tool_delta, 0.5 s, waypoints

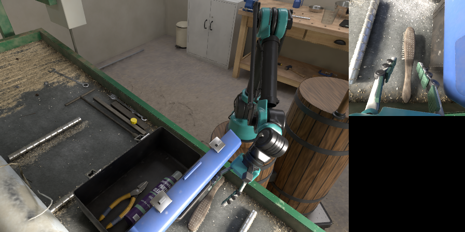R 150 750 482, -59 78 -20, -69 -36 62, 59. Camera 1707, 0 64 77, 100 1 0

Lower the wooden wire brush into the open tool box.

R499506548500500501497
